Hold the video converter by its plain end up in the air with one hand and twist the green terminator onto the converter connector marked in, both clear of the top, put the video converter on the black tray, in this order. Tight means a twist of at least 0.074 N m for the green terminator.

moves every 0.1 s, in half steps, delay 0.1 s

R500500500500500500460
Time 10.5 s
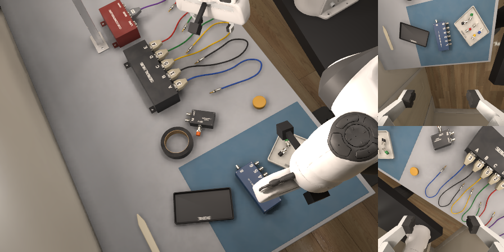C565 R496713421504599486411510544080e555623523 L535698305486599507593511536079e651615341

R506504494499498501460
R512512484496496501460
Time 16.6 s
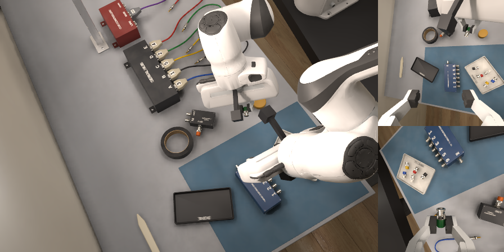C565 R510736370528591470405530502013e506669503 L519714331450578537579525556065e636613330

R414444529519508483500 L453554580528470508500
R414442526521508481500 L455556576524468501500
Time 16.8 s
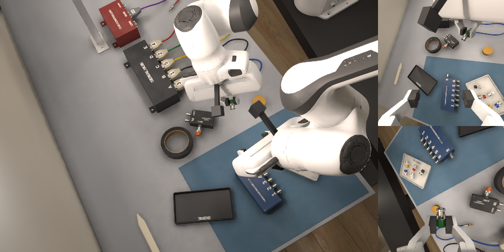C565 R501730373533591475407536507013e507668503 L514720340442571539571521567065e626615329

R414442526521508481500 L453560574520466497500
R416442527519508483500 L456564572515466490500
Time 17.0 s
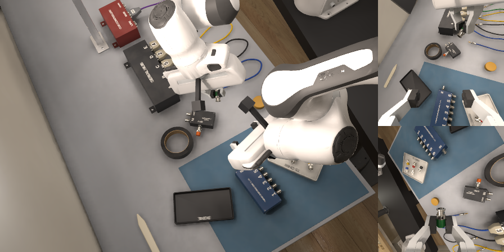C565 R494725375538590479410541512013e507668502 L510724346438569538565517574065e621616328

R417444526519508483500 L459568572511468486500
R428452523518508484500 L462572569508468483500
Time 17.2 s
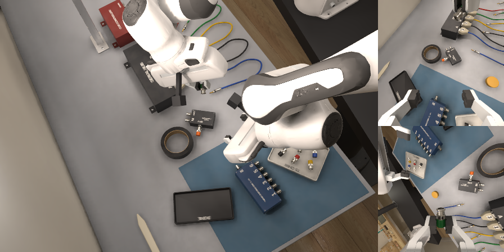C565 R483717379545588485414548519013e507666496 L504733355435569532552509585065e604624329

R444462518515506487500 L463576567505470480500e424562574
R461476512510504493500 L465576566501472476500e437570595
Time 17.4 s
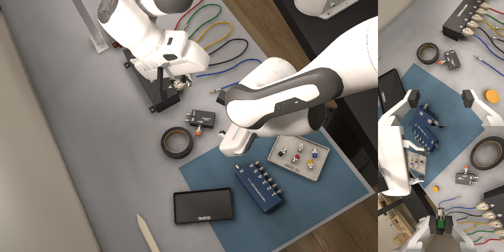C565 R475712382551585488418552524013e507666491 L499741363437573526541504591065e595631337

R476488505508502497500 L467574566498474476500e442580594
R489496500 L471566553494476480500
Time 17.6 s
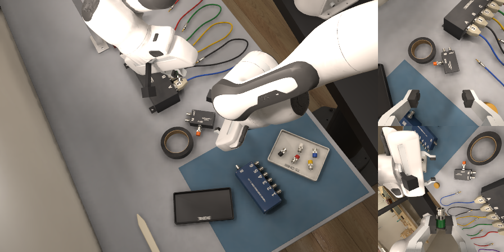C565 R472710383553584490420554526013e507666490 L496747368440577521535501594065e592635342

L477552539495482485500
L484534526497488489500
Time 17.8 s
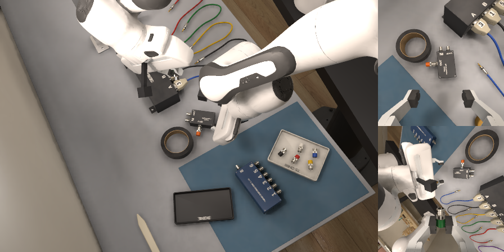C565 R471709383553584491420554527013e507666487 L493755374446583515526500597065e586644350

L489522514498492493500
L496510510
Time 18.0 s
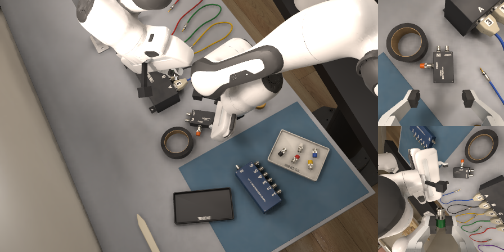C565 R471709383553584492420553527013e507666487 L491759377450586510520500598065e581652353

hold
R500500500
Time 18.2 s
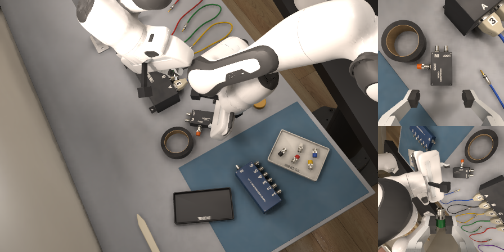C565 R471709383553585492420553527013e507666487 L491760378450586510519500598065e581652353

hold
L499502499
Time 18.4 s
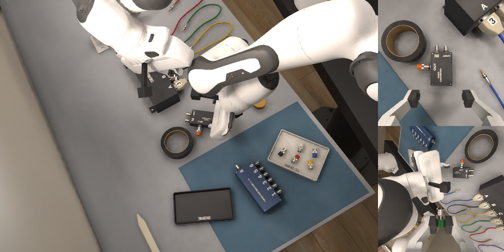C565 R471709383553585492420553527013e507666487 L491760378450586510519500598065e581652353

L494510500
L489520503
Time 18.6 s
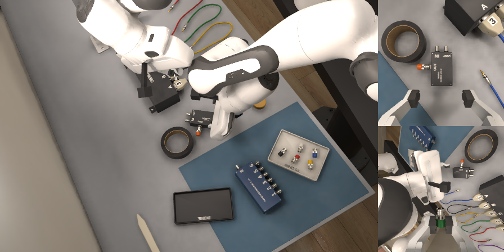C565 R471709383553585492420553527013e507666487 L490761378450586510519500598065e580653353

L485534505
L482542505499502501500
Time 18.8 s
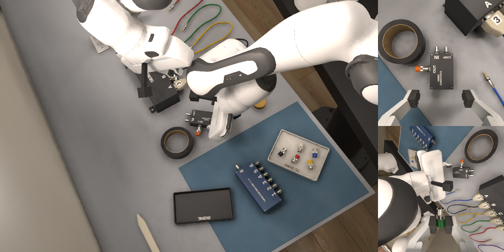C565 R471709383553585492420553527013e507666487 L488764379450586510519500598065e579656354

L489542503
L494532503
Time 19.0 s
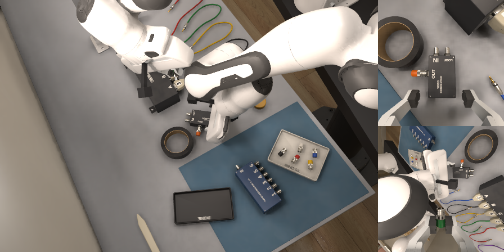C565 R471709383553585492420553527013e507666487 L487769379450586510520501598065e577660355

L499522501
L500514500
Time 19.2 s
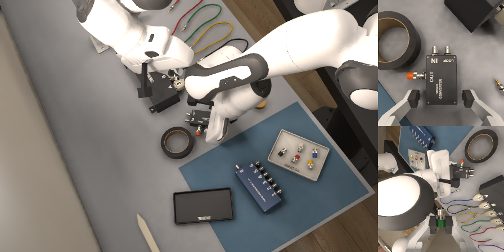C565 R471709383553585492420553527013e507666487 L487772379450586510520500598065e576662356

hold
hold
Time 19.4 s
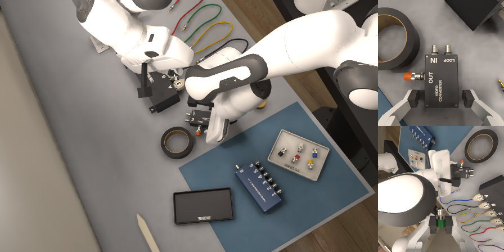C565 R471709383553585492420553527013e507666487 L487773379449586510520500598065e576662356

hold
L500500500500500500460
L500500500500500500460
L500502500500500500460
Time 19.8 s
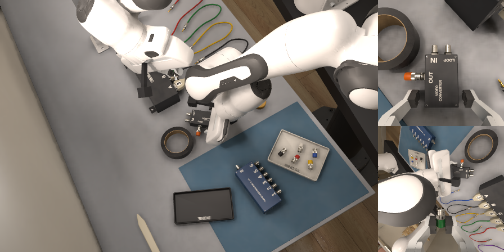C565 R471709383553585492420553527013e507666487 L487773379449586510520500598065e577662356

hold
L500500500500500500460
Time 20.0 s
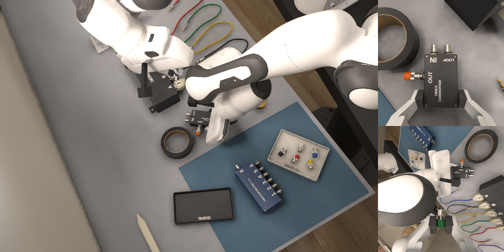C565 R471709383553585492420553527013e507666487 L487773379449586510520500598047e576662356

L500500500500500500490
L500500500500500500490
L500500500500500500490
hold
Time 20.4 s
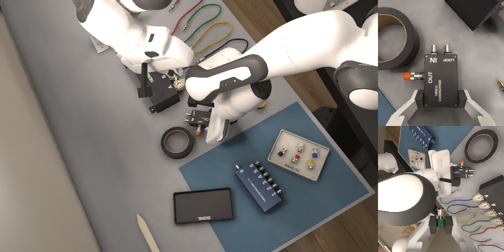C565 R471709383553585492420553527013e507666487 L487773379449586510520500598047e577662356

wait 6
R506498503499500501500 L500484500
R513496504 L500464497
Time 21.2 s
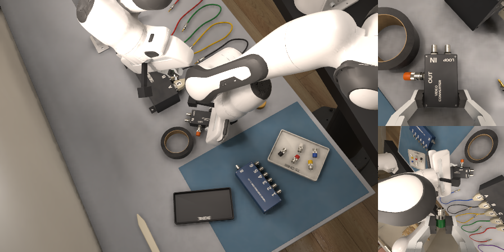C565 R471709383553585492420553527013e507666488 L487773379450586510520500598047e577661356

R524490509497498503500 L500428494500510506500
R500500500500500500500 L500500500500500500500
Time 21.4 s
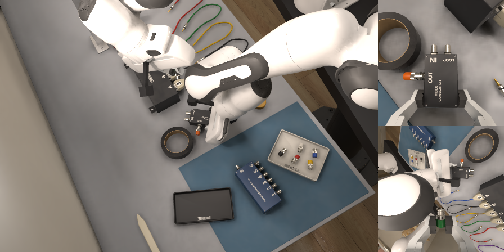C565 R473709384552585491419552527013e507665491 L487767379449585511521500598047e578656353

hold
hold
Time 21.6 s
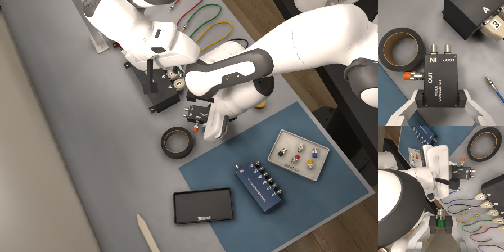C565 R472708383551585491419552527013e507665489 L487768379450586511521500598047e577660355

hold
hold
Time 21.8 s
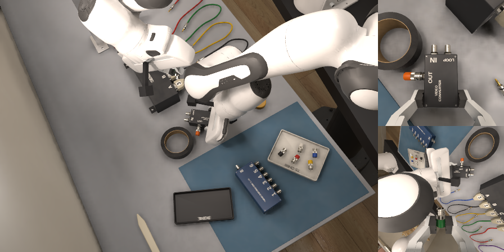C565 R472709384553584491420553527013e507666489 L487769379449585510520500598047e577660355

L500502497
R494494506 L500484500
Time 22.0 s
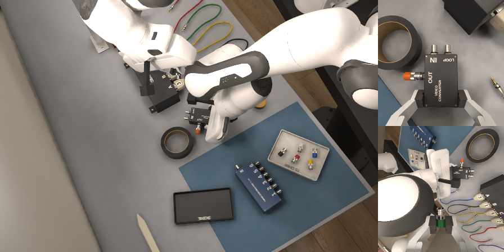C565 R472709384552585491419552527013e507665489 L487769379449586510520500598047e577659355

R488486513499500501500 L501466499501502501500
R476474527 L503436491502516507500
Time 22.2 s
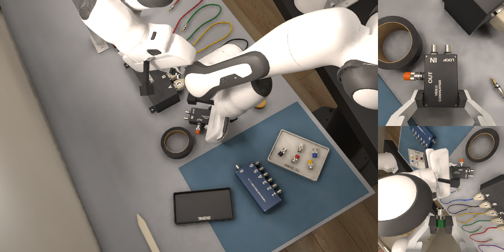C565 R472709384552585491419552527013e507665489 L487768379449586510520500598047e577659354

R472464537499498504500 L505412483502532516500
R491462536497498506500 L508410472503546523500e538410417
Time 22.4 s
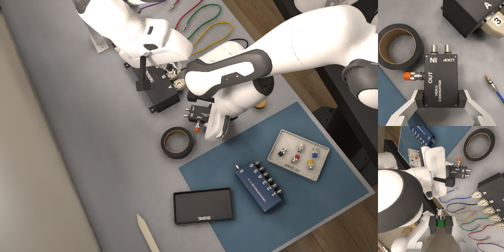C565 R468705388551585491419552527013e508664492 L487759378447583515529501596047e581648348

R518470528497496509500 L512422467505554527500e540418400
R543486513497496509500 L513426466505558530500
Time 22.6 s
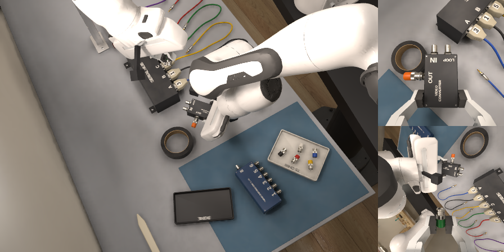C565 R468701391549587490417550525013e509661496 L488750375443578527546503589047e586639337

R561498500497498506500 L512424464505560530500
R568506493496498504500 L514426469505560530500
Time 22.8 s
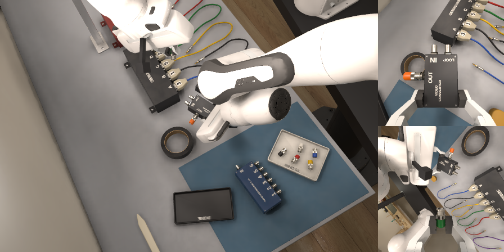C565 R474700392546588490415547523013e510659501 L489742370442571540564509576047e591633326

R569508492494498506500 L515428467506560531500
R566508489494498506500 L516428469508560530500
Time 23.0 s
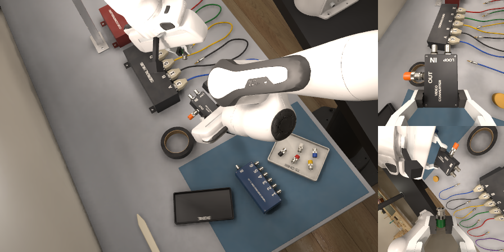C565 R479701392544589490414546523013e511658503 L490736368444566550575514565047e595630323

R560510483496498504500 L516430463506558528500
R542514474 L514442469505550524500
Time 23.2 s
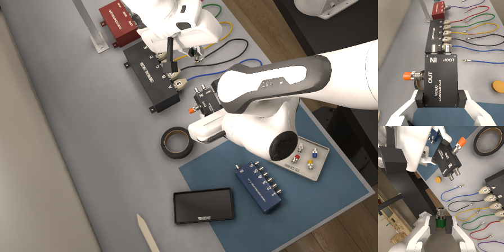C565 R488702390542590488412543521013e512657508 L493726364452557567587525542047e604624319

R518514470 L512454476505540518500
R504512473 L505468483504526513500
